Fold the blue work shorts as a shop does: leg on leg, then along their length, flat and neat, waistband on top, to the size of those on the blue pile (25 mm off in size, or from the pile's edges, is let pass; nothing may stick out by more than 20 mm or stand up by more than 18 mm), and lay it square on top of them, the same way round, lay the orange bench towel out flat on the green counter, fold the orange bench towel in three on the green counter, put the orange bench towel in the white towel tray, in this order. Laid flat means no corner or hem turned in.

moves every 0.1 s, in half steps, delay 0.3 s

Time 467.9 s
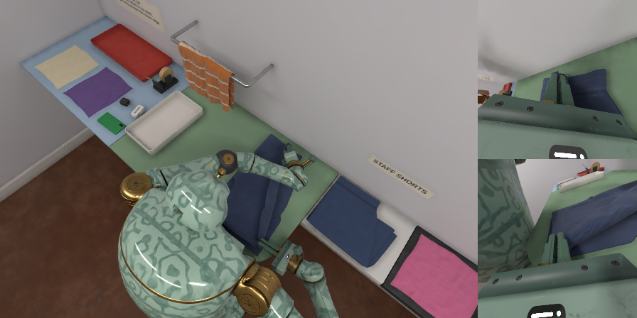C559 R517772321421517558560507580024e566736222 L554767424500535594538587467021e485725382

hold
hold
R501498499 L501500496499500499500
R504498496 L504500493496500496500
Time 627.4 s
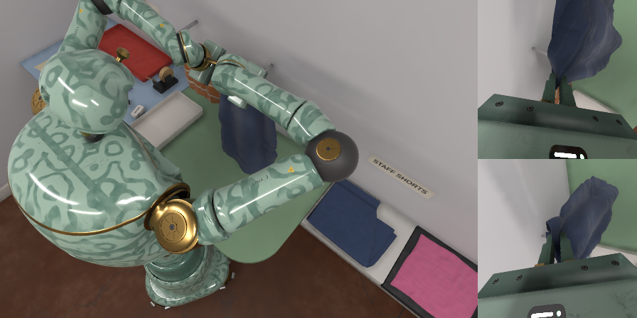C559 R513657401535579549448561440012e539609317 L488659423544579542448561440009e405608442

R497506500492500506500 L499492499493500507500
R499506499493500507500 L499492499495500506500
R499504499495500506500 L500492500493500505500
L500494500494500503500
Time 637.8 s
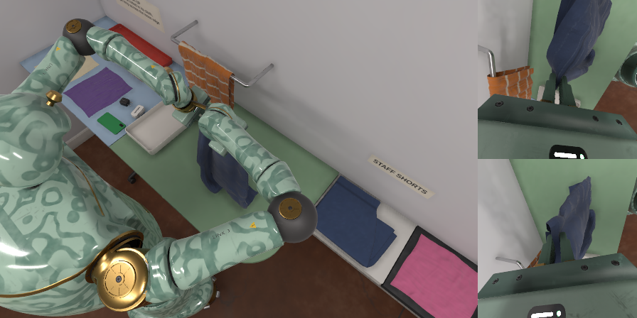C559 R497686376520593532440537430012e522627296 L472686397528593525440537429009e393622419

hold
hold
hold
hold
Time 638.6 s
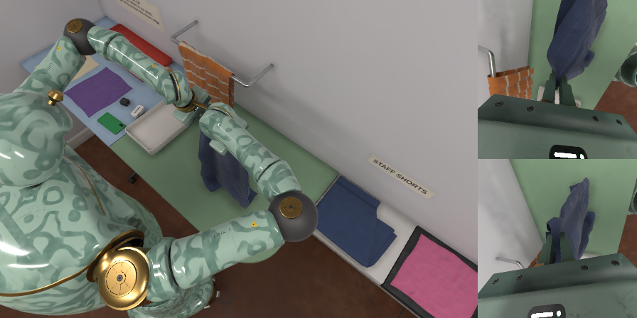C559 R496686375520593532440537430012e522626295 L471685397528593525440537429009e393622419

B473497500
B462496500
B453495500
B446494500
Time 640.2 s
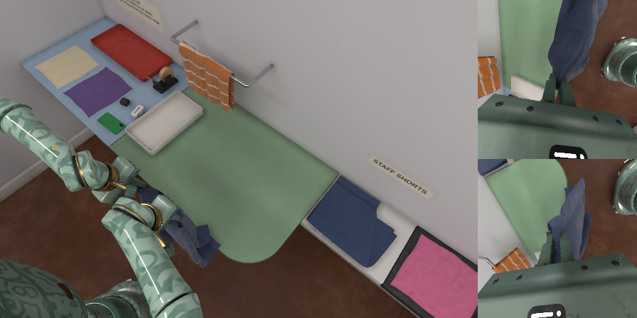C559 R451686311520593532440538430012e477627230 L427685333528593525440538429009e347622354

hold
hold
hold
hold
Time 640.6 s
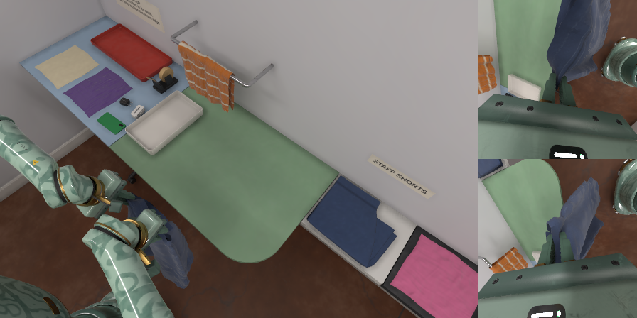C559 R448686306520593532440538430012e474626227 L423685328528593525440538430009e345622350

hold
hold
hold
hold
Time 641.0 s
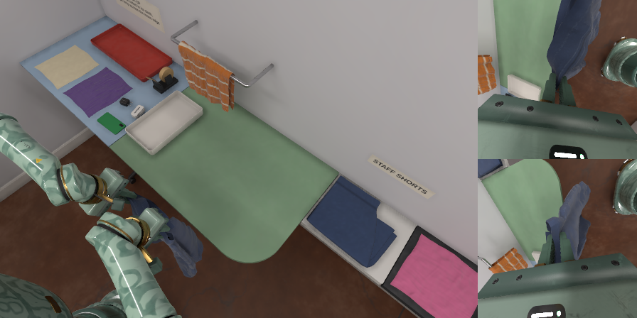C559 R448686307520593532440537430012e474626227 L423685328528593525440537429009e345622350

hold
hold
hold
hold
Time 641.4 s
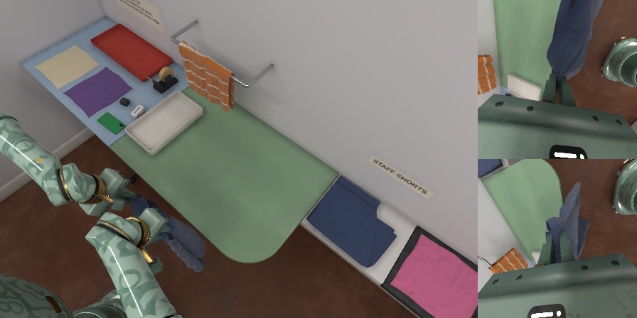C559 R448686307520593532440537430012e474626227 L423685328528593525440537429009e345622350

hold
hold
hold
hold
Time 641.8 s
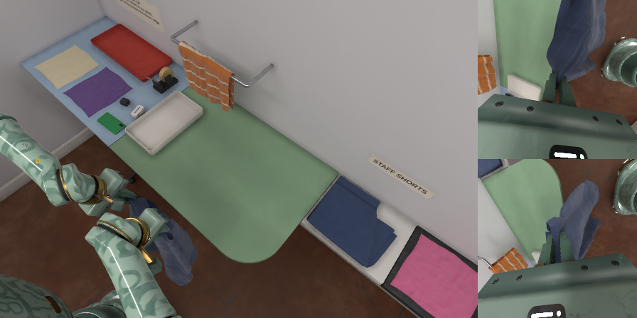C559 R448686307520593532440537430012e474626227 L423685328528593525440537429009e345622350

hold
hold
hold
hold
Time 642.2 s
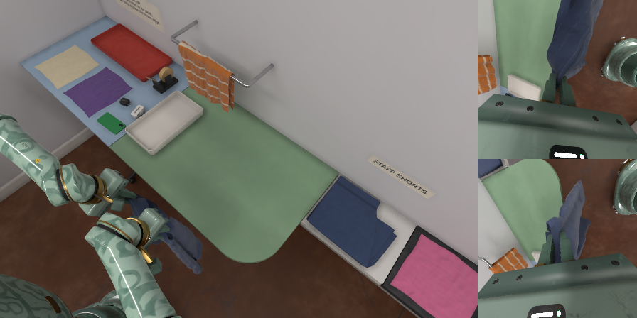C559 R448686307520593532440537430012e474626227 L423685328528593525440537429009e345622350

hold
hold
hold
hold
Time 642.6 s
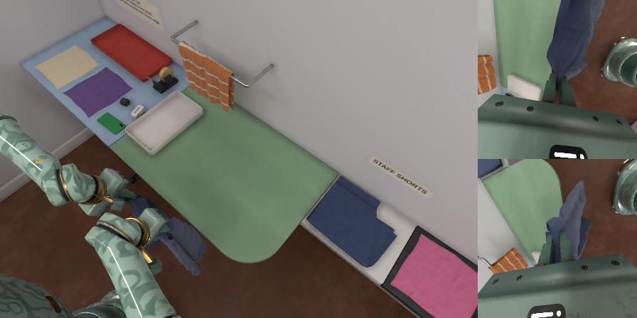C559 R448686307520593532440537430012e474626227 L423685328528593525440537429009e345622350

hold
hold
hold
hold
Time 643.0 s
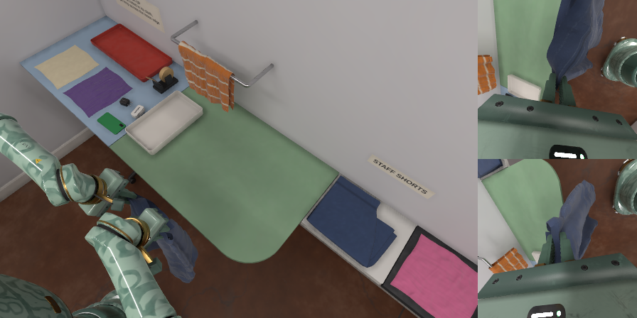C559 R448686307520593532440537430012e474626227 L423685328528593525440537429009e345622350

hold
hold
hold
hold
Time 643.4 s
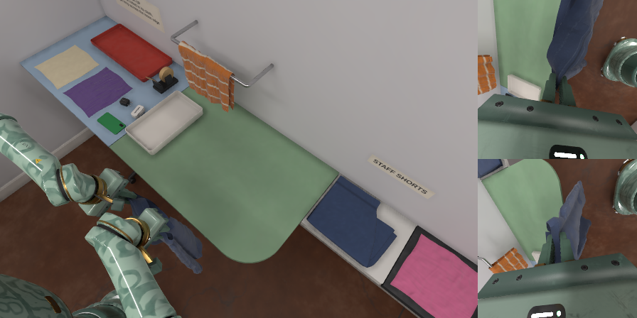C559 R448686307520593532440537430012e474626227 L423685328528593525440537429009e345622350

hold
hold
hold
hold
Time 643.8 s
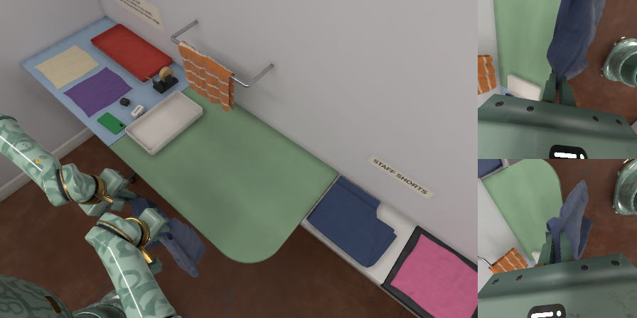C559 R448686307520593532440537430012e474626227 L423685328528593525440537429009e345622350

R499506499e501508501 L499506499e500506500
R500518500e503522503 L500518500e501518501
R500532500e504538501 L500532500e503532503
R500544500e506548503 L500544500e503542506
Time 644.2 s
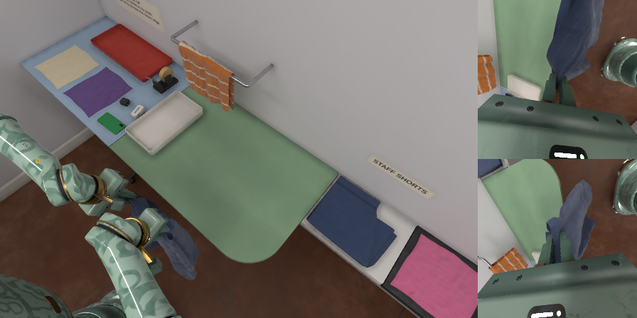C559 R448686307520593532440537430012e474627227 L423685328528593525440537429009e345623351

R500554500e507554504 L500554500e505548507
R500546500e506546505 L499548499e506544505
R499540499500500500500e504540504 L499540499e503538506
R499540499e507542504 L499540499e503538506
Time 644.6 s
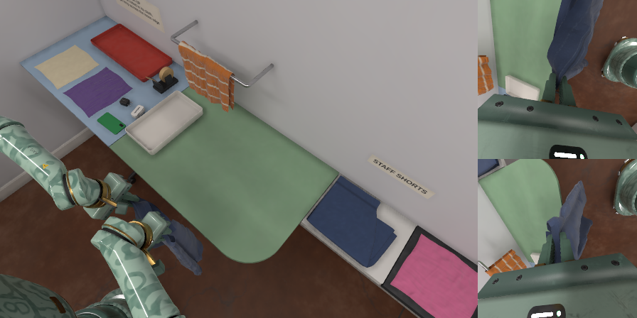C559 R448695307520593532440537430012e476637228 L424694328528593525440537429009e346632352

R499542499e507546504 L499544499e505542507
R499540499e507544504 L500540500e505540507
R499538499e506540505 L500538500e504536504
R499538499e506542505 L499540499e504536504
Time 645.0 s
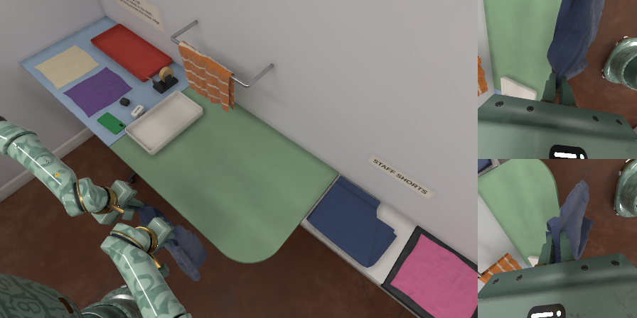C559 R448705307520593532439537430012e477647229 L424704328528593525440537429009e347641353

R500540500e509544505 L499540499e505538507
R500534500e507540504 L499534499e502534507
R499524499e506530503 L497522497e500528506
Le503508500
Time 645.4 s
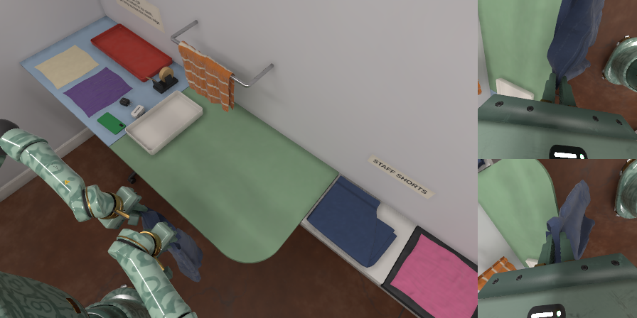C559 R448714307520593532439537430012e479657230 L424714328528593525440537429009e348649354

hold
hold
hold
hold
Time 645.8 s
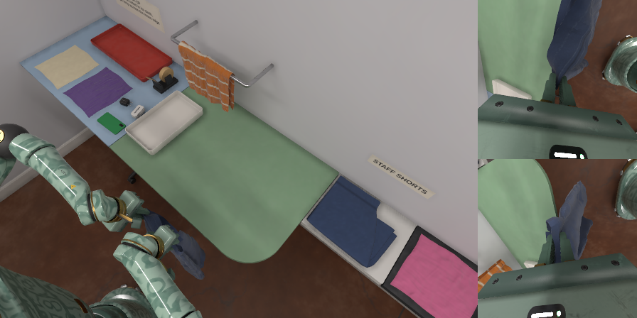C559 R448719307520593532439537430012e480660230 L423718328528593525440537429009e348652355

R499500499
B500498500
B501491500
B502480500
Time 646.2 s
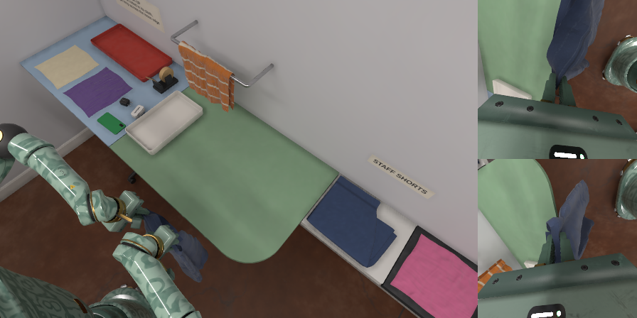C559 R448719307520593532439537430012e480660230 L423718328528593525440537429009e348652355

B503470500
B504462500
B505454500
B505449501
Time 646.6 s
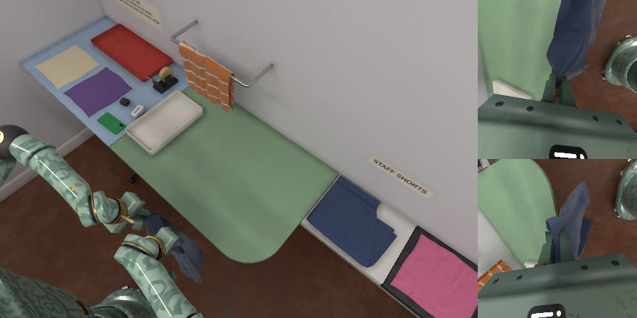C559 R452719304520593532440537429012e486660226 L428718325529593525440537429009e355652350

B506445501
B506443500
B506442500
B506444500
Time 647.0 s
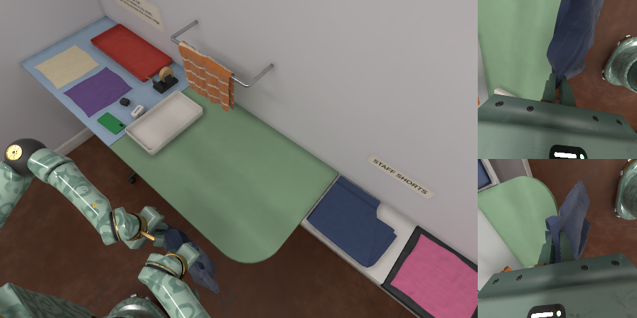C559 R470719292520593532440537429012e504660213 L445718313528593525440537429009e372652338

B505448500
B504454500
B504462500
B503470500
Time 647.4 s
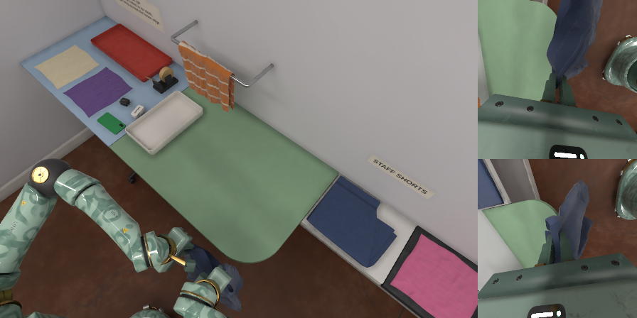C559 R490719277519593532440537429012e524660199 L466718298528593525440537429009e393652323

B502479500
B501489500
B502497500
B506501500
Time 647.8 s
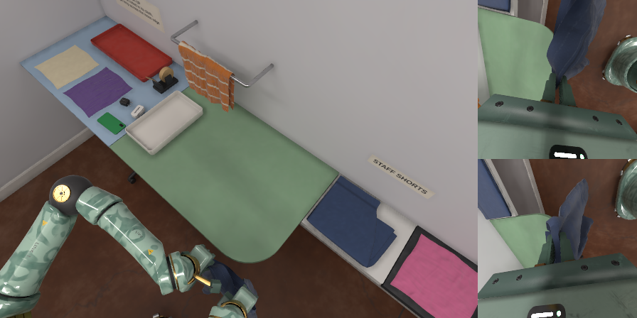C559 R503719268519593532440537429012e535660191 L478718289528593525440537429009e404652315

B511501500
B515500500
B519500500
B521500500
